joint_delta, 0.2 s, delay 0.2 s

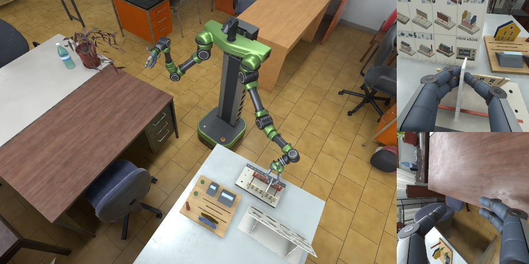R joints 52 38 139 60 -95 160, 483 -468 1158, 70 -9 -71, -69 -32 -65, 59, tips 0 -39 145, 12 38 146, -12 38 146. L joints 65 50 53 66 -100 29, 555 799 910, 82 23 -52, 24 -97 -6, 0, tips 0 8 145, 12 -8 146, -12 -8 145. Torso joints 459. Base. Camera 1290 812 2386, -40 -37 -84, -67 75 -1

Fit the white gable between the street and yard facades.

R500500500500500500501t500500500i500500500m500500500 L501498487501506485501t500475486i500526485m500524485 B500500500
